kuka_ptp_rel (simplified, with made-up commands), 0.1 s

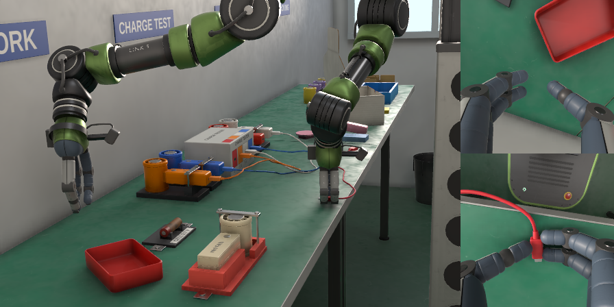R joints -76 -7 72 -19 -103 -25, 170 -26 799, 1 -5 -100, -23 97 -5, 9, tips 0 -14 128, 12 12 130, -12 12 130. L joints 14 20 60 -40 -86 -80, 536 409 916, -1 -1 -100, -34 94 0, 24, tips 0 21 146, 12 -20 146, -12 -21 147. Torso joints 835. Base. Camera -116 1325 1263, 35 -90 -24, -94 -35 -5

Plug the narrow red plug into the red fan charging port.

R: PTP_REL {A1 -0.02, A2 0.02, A3 -0.07, A4 0.01, A5 0.04, A6 0.03}
R: GRIP(0.0)
